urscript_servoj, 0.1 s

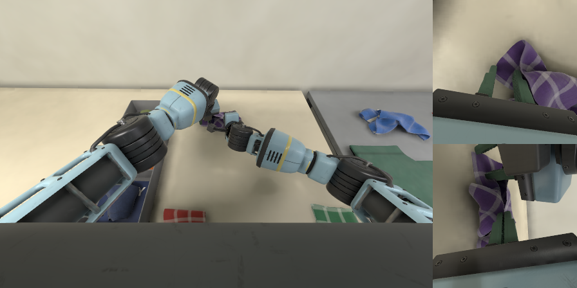R joints 74 19 -77 84 -2 -54 -17, 657 -42 854, 86 16 -48, 47 8 88, 2. L joints 92 -10 -69 21 48 -70 52, 686 55 819, 27 9 -96, 31 -95 0, 30. Torso joints 447. Base. Head 0 54. Camera 163 0 1351, 59 0 -81, 0 -100 0
servoj([1.2960, 0.3332, -1.3357, 1.4652, -0.0427, -0.9485, -0.2882]) # right
rq_move(251) # right
servoj([1.6075, -0.1800, -1.2047, 0.3646, 0.8304, -1.2192, 0.9037]) # left
rq_move(185) # left
set_torso([0.447])
set_base([0.000, 0.000, 0.0000])
set_head([0.0005, 0.9404])

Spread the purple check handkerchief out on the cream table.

rq_move(255) # right
servoj([1.6080, -0.1876, -1.2036, 0.3477, 0.8308, -1.2117, 0.8975]) # left
